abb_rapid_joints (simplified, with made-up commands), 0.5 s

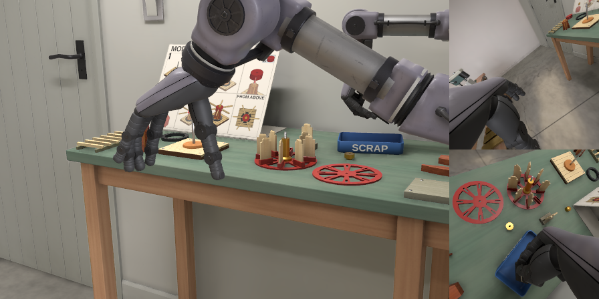R joints -5 44 99 44 -94 -6, 316 -505 922, -63 -13 -76, 75 16 -64, 0, tips 15 39 123, 21 52 125, 5 51 125, -12 43 55, -28 40 50. L joints 0 2 120 7 -83 -6, 456 264 989, 0 0 -100, -99 15 0, 96, tips 15 12 123, 26 -106 124, 5 -106 125, -16 -106 122, -40 -102 103. Torso joints 741. Base. Camera 121 875 1190, 39 -89 -25, -92 -39 -3
T_ROB_R: MoveAbsJ [-5.2,44.0,98.9,43.9,-94.5,-5.6], v10, fine, tool0;
T_ROB_R: g_MoveTo 0.0;
T_ROB_R: Set_thumb [15.5,39.4,123.2];
T_ROB_R: Set_index [20.9,52.3,125.4];
T_ROB_R: Set_middle [5.0,51.5,124.6];
T_ROB_R: Set_ring [-11.8,42.8,55.3];
T_ROB_R: Set_little [-27.8,40.2,50.3];
T_ROB_L: MoveAbsJ [-0.4,2.3,120.5,6.9,-83.2,-6.3], v10, fine, tool0;
T_ROB_L: g_MoveTo 96.0;
T_ROB_L: Set_thumb [15.0,12.2,123.0];
T_ROB_L: Set_index [26.0,-105.8,123.8];
T_ROB_L: Set_middle [5.0,-106.3,124.9];
T_ROB_L: Set_ring [-16.1,-106.4,121.7];
T_ROB_L: Set_little [-39.7,-102.0,103.2];
Set_torso [740.8];
Set_base [0.0,0.0,0.0];

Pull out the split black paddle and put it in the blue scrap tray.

T_ROB_R: MoveAbsJ [-4.6,41.8,96.5,41.4,-93.2,-7.6], v40, fine, tool0;
T_ROB_R: Set_thumb [19.8,69.4,108.3];
T_ROB_R: Set_index [18.9,32.4,115.5];
T_ROB_R: Set_middle [5.0,38.4,116.6];
T_ROB_R: Set_ring [-11.7,42.9,55.2];
T_ROB_R: Set_little [-27.4,39.9,50.7];
T_ROB_L: Set_thumb [15.0,12.0,123.1];
T_ROB_L: Set_index [26.1,-105.9,123.8];
Set_base [0.0,-0.1,0.0];
